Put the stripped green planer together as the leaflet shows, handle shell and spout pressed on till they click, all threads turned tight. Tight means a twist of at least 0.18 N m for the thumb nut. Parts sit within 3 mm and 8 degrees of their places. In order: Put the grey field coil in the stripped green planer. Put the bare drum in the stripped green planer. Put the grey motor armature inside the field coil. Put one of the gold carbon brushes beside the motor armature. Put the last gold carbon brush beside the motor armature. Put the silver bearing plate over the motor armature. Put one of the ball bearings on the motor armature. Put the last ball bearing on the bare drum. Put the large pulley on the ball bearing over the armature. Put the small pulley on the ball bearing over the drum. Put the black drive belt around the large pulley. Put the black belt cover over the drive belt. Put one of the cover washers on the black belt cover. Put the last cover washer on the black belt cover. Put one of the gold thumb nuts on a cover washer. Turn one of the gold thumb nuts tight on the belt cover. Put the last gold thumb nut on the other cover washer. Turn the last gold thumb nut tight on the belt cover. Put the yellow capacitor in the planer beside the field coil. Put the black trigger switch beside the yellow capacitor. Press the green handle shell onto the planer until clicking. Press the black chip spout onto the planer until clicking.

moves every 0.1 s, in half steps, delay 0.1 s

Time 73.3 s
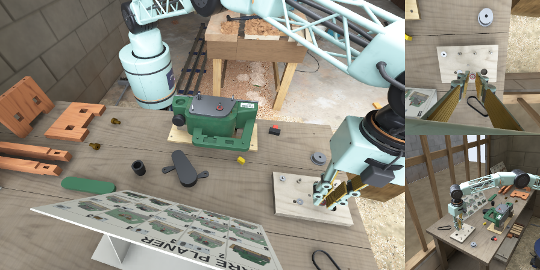C551 R576624300498600493595500468019e506522402

R439464561
R433460567
R427458570
R425458575
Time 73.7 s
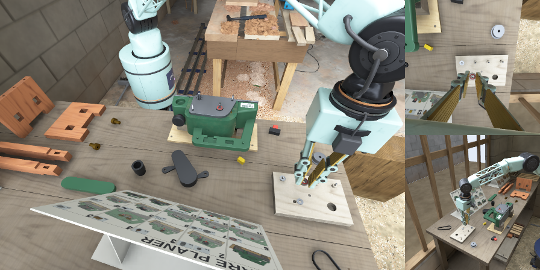C551 R565618311499600491595499468019e499502410

R425456575
R425456575
R425456575
R425458575
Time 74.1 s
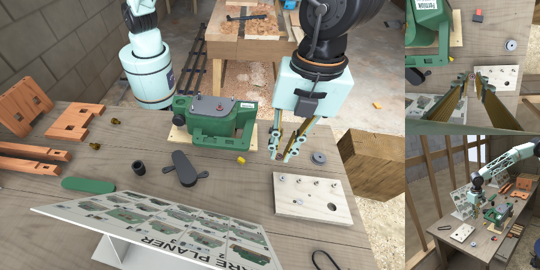C551 R549609326499600491595498468019e487479423

R424458573
R422458574
R424456573
R425458575
